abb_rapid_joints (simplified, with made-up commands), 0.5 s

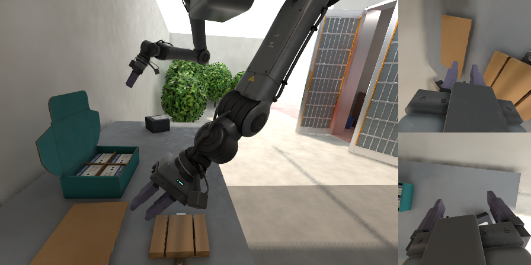R joints -25 23 -10 127 -12 -66 34, 374 -228 275, 52 3 -85, 5 -100 0, 94. L joints -10 57 -47 69 11 9 -31, 354 495 79, 69 -15 -71, -69 15 -70, 30. Torso joints 679. Base. Camera 360 835 362, -32 -89 -32, -94 33 5
T_ROB_R: MoveAbsJ [-25.5,23.5,-10.4,127.4,-12.1,-66.1,34.1], v10, fine, tool0;
T_ROB_R: g_MoveTo 94.0;
T_ROB_L: MoveAbsJ [-9.6,57.2,-47.1,69.2,11.2,9.4,-31.3], v10, fine, tool0;
T_ROB_L: g_MoveTo 29.5;
Set_torso [679.3];
Set_base [0.0,0.0,0.0];

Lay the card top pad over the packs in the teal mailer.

T_ROB_R: MoveAbsJ [-25.5,23.4,-10.2,127.4,-12.4,-66.1,34.2], v10, fine, tool0;
T_ROB_L: MoveAbsJ [-6.5,54.4,-47.7,65.2,9.6,10.2,-32.3], v40, fine, tool0;
